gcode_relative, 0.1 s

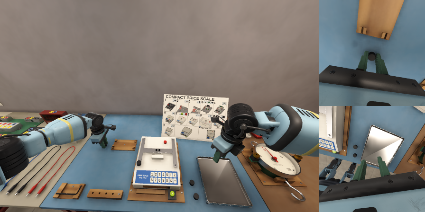R 379 -237 185, 1 0 -100, 51 -86 0, 33. L 549 370 14, -1 0 -100, -100 0 1, 21. Base. Camera 116 3 602, 84 3 -55, 3 -100 0

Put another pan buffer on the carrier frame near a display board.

T1 G91 G1 X0.0 Y0.0 Z0.0 A0.0 B0.0 C0.0 S32.8
T2 G91 G1 X0.2 Y-1.0 Z8.2 A0.0 B0.0 C0.0 S0.0
